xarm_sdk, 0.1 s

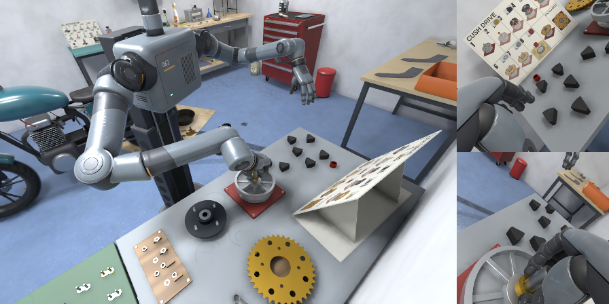R 499 -135 99, -1 4 -100, 26 96 4, 20, tips 17 28 123, 25 66 125, 6 63 124, -14 43 56. L 519 345 185, 0 0 -100, -76 65 0, 96, tips 17 13 122, 29 -106 123, 6 -107 125, -18 -107 121. Base. Camera 689 -622 668, -39 65 -66, 88 47 -6
right.set_servo_cartesian([498.9, -135.3, 98.9, 177.8, -1.5, 164.8])
right.set_gripper_position(177)
right.move_thumb(16.7, 28.0, 123.2)
right.move_index(25.3, 66.2, 124.8)
right.move_middle(5.6, 62.9, 123.8)
right.move_ring(-13.6, 42.7, 56.2)
left.set_servo_cartesian([519.0, 345.4, 185.2, -180.0, -0.2, -130.5])
left.set_gripper_position(850)
left.move_thumb(16.9, 12.7, 121.9)
left.move_index(29.1, -106.0, 123.5)
left.move_middle(5.6, -106.9, 124.6)
left.move_ring(-18.0, -107.0, 121.0)
base.move(0.0, 0.0, 0.0)

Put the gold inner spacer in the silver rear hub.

right.set_servo_cartesian([499.2, -135.1, 92.2, 177.8, -1.4, 164.8])
right.set_gripper_position(45)
right.move_thumb(17.8, 41.7, 119.3)
right.move_index(24.3, 57.4, 122.5)
right.move_middle(5.6, 58.5, 122.1)
right.move_ring(-13.4, 42.2, 56.7)
left.set_servo_cartesian([519.1, 345.5, 185.1, -180.0, -0.2, -130.5])
